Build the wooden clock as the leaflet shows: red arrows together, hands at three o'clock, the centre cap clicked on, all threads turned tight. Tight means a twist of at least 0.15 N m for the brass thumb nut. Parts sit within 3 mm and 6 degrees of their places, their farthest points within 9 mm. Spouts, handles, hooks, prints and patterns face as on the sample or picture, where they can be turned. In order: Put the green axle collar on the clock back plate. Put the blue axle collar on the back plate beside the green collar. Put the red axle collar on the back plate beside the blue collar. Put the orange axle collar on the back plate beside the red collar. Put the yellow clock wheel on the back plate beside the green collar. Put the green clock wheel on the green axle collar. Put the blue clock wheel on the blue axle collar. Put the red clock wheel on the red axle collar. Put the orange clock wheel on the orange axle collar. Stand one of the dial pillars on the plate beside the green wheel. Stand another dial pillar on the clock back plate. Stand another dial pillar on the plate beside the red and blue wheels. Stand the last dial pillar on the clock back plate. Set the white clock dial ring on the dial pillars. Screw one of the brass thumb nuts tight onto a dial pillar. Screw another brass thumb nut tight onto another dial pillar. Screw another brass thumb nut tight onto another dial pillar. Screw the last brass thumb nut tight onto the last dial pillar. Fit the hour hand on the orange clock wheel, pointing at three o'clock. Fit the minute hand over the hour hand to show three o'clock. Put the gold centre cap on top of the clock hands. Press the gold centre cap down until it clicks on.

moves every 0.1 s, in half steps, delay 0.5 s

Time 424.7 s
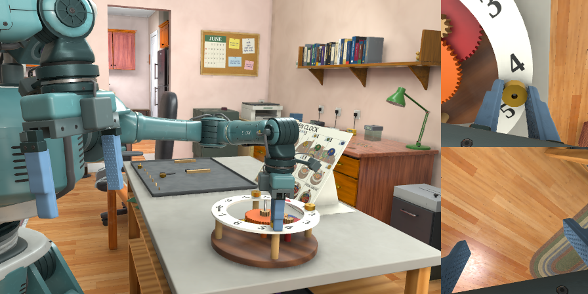C510 R459538363511599495535500594110e395491318 L533581457501600499504499400026e494537522

L500500500500606500500
L500500500500606500500
L500500500500606500500
L500500500500608500500
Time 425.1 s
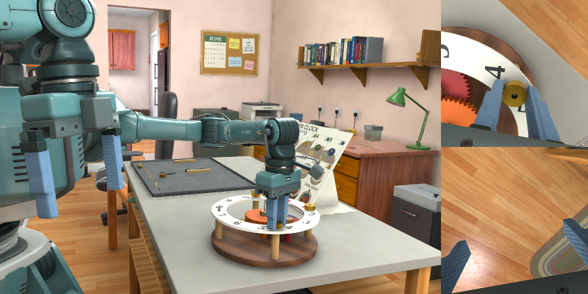C510 R459538363511599495535500594110e395491318 L533581457501600499423500436026e494537522

L500500500500606500500
L500500500500606500500
L500500500500606500500
L500500500500606500500
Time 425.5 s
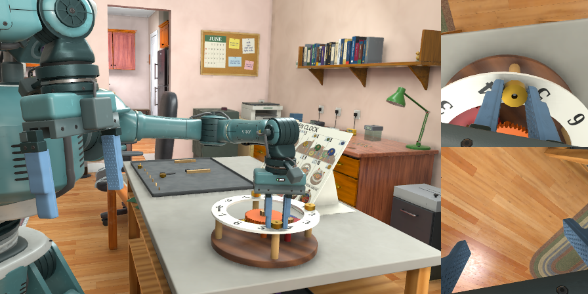C510 R459538363511599495535500594110e395491318 L533581457501600500401501510026e494536522

L500500500500602500500
L500500500500572500500
L500500500500540500500
L500500500500518500500
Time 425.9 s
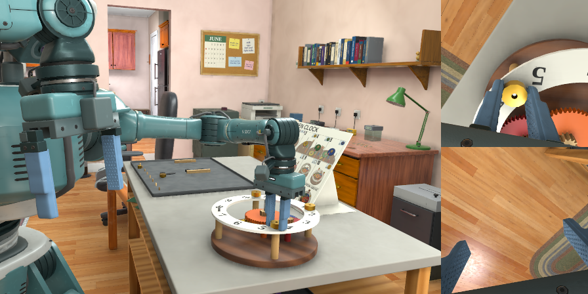C510 R459538363511599495535500594110e395491318 L533581457501600500439501579026e494536522

L500500500500498500500
L500500500500494500500
hold
hold
